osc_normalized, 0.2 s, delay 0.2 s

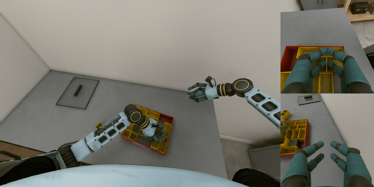R 501 -272 182, 31 68 -67, 91 -42 0, 15, tips 19 -16 131, 19 16 131, -19 16 131, -19 -16 131. L 272 -95 98, -23 -63 -74, -95 32 2, 0, tips 19 6 130, 19 -7 130, -19 -9 131, -19 6 131. Base. Head 3 56. Camera 124 2 707, 56 3 -83, 5 -100 0

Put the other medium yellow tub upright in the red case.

[0.000, 0.000, 0.000, 0.000, 0.000, 0.000, 0.73, 0.000, 0.000, 0.000, 0.000, 0.000, 0.000, 0.000, 0.000, 0.000, 0.000, 0.000, 0.000, 0.001, 0.000, -0.083, 0.000, 0.000, 0.000, 1.00, 0.000, 0.000, 0.000, 0.000, 0.000, 0.000, 0.000, 0.000, 0.000, 0.000, 0.000, 0.000, 0.000, 0.000, 0.000, 0.000, 0.000]
